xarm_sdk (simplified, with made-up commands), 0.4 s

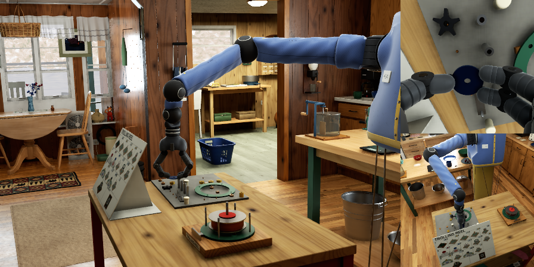R 883 -386 916, 1 0 -100, -99 17 -1, 28, tips 0 -27 158, 15 23 160, -15 24 160. Base. Camera 1013 1394 1396, -13 -98 -17, -99 14 -3
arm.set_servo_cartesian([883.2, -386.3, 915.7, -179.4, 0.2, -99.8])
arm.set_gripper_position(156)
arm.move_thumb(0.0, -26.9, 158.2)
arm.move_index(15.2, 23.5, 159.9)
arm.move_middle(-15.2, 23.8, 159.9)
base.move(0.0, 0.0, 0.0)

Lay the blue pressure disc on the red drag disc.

arm.set_servo_cartesian([854.8, -272.3, 929.1, -179.9, 0.5, -99.7])
arm.set_gripper_position(73)
arm.move_thumb(0.0, -24.6, 156.9)
arm.move_index(15.2, 21.1, 159.0)
arm.move_middle(-15.2, 21.5, 159.0)
